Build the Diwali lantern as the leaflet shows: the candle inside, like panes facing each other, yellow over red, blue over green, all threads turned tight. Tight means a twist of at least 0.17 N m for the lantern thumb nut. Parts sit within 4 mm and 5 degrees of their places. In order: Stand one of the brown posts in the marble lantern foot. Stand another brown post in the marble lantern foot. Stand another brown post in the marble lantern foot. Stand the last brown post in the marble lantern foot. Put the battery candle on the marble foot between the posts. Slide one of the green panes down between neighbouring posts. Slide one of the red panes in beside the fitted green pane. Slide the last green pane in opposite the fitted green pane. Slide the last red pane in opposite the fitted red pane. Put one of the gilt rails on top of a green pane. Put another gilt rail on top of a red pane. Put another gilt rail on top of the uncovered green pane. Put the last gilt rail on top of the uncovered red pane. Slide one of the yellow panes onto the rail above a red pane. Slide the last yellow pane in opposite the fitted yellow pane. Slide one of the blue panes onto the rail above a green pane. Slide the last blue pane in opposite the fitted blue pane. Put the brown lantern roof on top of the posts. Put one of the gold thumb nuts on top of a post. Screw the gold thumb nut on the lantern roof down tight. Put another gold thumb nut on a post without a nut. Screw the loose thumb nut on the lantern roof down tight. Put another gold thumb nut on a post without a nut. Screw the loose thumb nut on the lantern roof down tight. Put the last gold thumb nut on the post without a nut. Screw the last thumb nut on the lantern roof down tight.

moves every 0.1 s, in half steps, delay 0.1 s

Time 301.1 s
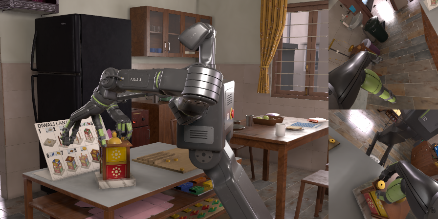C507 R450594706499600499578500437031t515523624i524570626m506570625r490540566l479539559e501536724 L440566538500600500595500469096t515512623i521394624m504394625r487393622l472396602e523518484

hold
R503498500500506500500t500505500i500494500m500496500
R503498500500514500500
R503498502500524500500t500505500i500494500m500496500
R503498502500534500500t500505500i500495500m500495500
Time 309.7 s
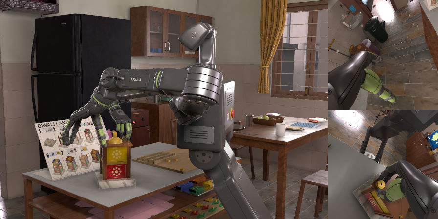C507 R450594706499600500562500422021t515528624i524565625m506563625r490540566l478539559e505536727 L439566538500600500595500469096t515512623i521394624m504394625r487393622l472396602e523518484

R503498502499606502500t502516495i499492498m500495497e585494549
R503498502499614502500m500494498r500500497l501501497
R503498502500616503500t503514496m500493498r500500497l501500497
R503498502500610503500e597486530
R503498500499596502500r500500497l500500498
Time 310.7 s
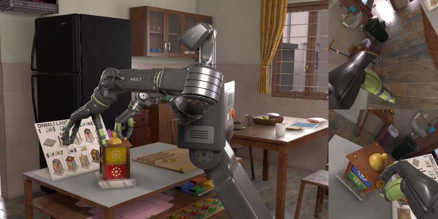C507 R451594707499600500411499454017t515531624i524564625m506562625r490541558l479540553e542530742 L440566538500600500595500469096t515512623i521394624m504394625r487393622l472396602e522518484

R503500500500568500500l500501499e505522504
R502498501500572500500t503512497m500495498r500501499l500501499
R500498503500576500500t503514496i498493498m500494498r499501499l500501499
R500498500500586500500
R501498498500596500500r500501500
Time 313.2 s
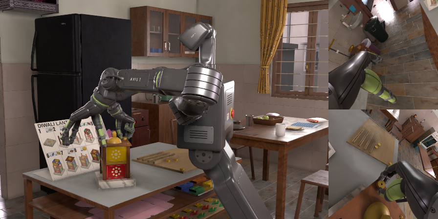C507 R451594706499600500574501567016t514532624i524563625m506563625r490543556l478542551e497522717 L439566538500600500595500469096t515512623i521394624m504394625r487393622l472396602e523518484

R503498502500404500500t499496500i500503500m500503500
R503500502500390500500t498495500i500505500m500505500e547474531
R504500501500394500500i500504500
R503498500500434500500
R503498500500476500500
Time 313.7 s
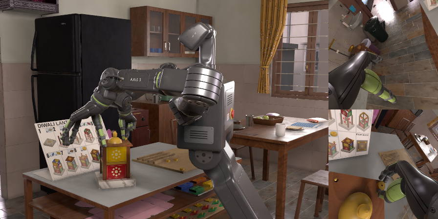C507 R451594706499600500501500600026t514526624i524568625m506567625r490543556l478542551e507517724 L440566538500600500595500469096t515512623i521394624m504394625r487393622l472396602e523518484

Rt500499500r500498502l500499502
Rt501499500i500501500m500501500r500499504l500499503
R500498500r500498507l501497504
R502498501t501505500i499496500m500496500r500499508l501498507
Rl501499506
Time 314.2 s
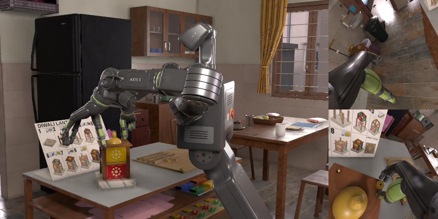C507 R451594706499600500490500600029t514525624i524569625m506569625r490541560l478540554e509517725 L439566538500600500595500469096t515512623i521394624m504394625r487393622l472396602e522518484

Rm500495500
Rt500499500i500496500m500495500
Ri500501500
Rt501506498i500498499m500499499
Rt502518495i499494498m500496497r500500498l500500498
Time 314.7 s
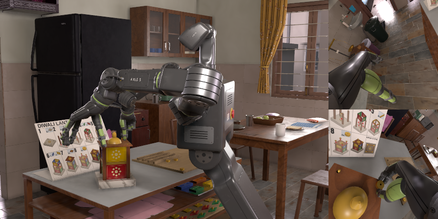C507 R451594706499600500491500600021t515527625i524564625m506562625r490541566l479539559e509517725 L439566538500600500595500469096t515512623i521394624m504394625r487393622l472396602e522518484

Rt502522493i499491497m500494496r500500497l501500497
R502498501500504500500t502519494i499490497
R500498500500522500500i498488497m500494498r500500497l501501497
R496498499500540500500r500500497
R496498499500546500500t502519494i498488496m500493498l500500498e469504478
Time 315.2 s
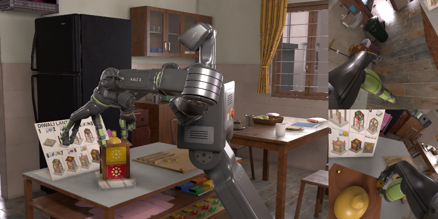C507 R451594706499600500498500600016t515532623i524565625m506560623r490541563l479539556e507518724 L439566538500600500595500469096t515512623i521394624m504394625r487393622l472396602e523518484

R500498500500544500500t503517495i498489497m500494498r500500497l500500498
R502498501500542500500t506520494i498488496m499492497l500500498
R502500501499538502500t507518494i498490497m499493497r500501497l500501498
R502500501499534502500t509517495i499491497l500501498
R502498501500532500500t510519493i498490496m500491496r500501498
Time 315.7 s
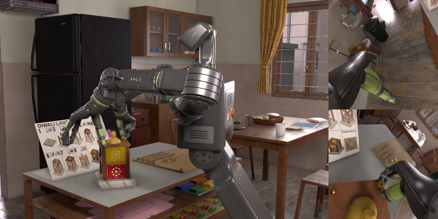C507 R450594705499600500537501593014t510532623i524563625m506561624r490541559l479540553e501520720 L439566538500600500595500469096t515512623i521394624m504394625r487393622l472396602e522518484

R502498501500532500500t510522492i498488496m500490496r500501498l500501499
R502500501500532500500t511525490i498487495m500489495l500501499e488502489
R500498503500532500500r499501499
R500498503500532500500r499501499
R502498504500532500500t512524491
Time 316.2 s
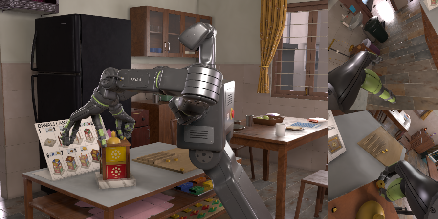C507 R450594705499600500563501578013t511533623i525562625m507561624r490542556l478542551e497521717 L439566538500600500595500469096t515512623i521394624m504394625r487393622l472396602e523518484

R503498502499530502500
R503498502499520502500
Ri496485495
hold
Rt512523491m499493497
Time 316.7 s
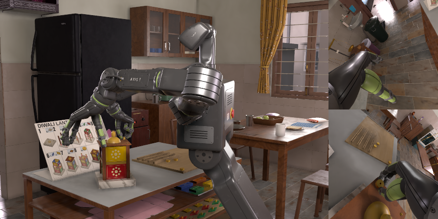C507 R450594705499600500578501563011t512534623i525563625m506558623r489543556l478542551e496523717 L439566538500600500595500469096t515512623i521394624m504394625r487393622l472396602e523518484

R500498503500500500500t509518494i497488496m499495498
Rt503506498i499496499m500498499
R503496502t500499500i500501500m501502500
Rt500497500i500503500m501504500
Rt501495500i500505500m500506500
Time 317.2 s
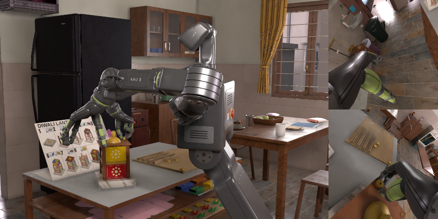C507 R450594705499600500577501563014t511533623i525565625m506558623r489543556l478542551e496523717 L439566538500600500595500469096t515512623i521394624m504394625r487393622l472396602e523518484

Rt503489501i500509500m500512502r500499504l500498504
Rt503490501i499505500m500513502r500499503l500499503
R502498501t502494501i499502500r500498507l501498506
Rm500503500r500499504l501500503
Rt501500500m500499500l500500503
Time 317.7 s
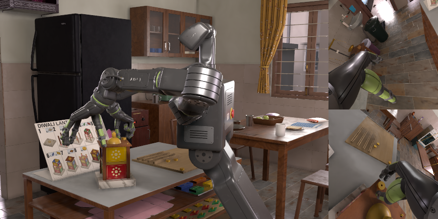C507 R450594706499600500578501563036t514522624i524572625m506573625r490541561l478540555e496523717 L439566538500600500595500469096t515512623i521394624m504394625r487393622l472396602e523518484

Ri500499500r500500502l500500502
R504498501500498500500t501501500i499500500m500500501r500500504l501499503
R504500501500488500500t501509499i499497500m500498500r500500502l501499502
R503502502500468500500t500501500i499500500m500499500r500500502
R502502501500432500500t501510498i500494499m500494498r500500499l500500499e517480510
